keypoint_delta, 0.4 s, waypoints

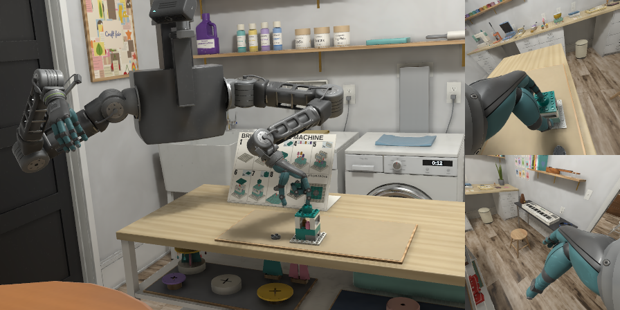R -457 252 1486, 42 91 3, 6 0 -100, 96, tips 15 -12 123, 21 106 124, 4 106 125, -13 107 122. L 166 509 1591, -2 96 -28, -99 2 11, 37, tips 15 -11 124, 14 -84 126, 6 -43 74, -10 -41 66. Base. Camera 645, -1 21 98, 100 7 0

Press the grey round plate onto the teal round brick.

R500500500 L500497498503500500494501501t500498500i501504499m500500500r500500499 B500500500
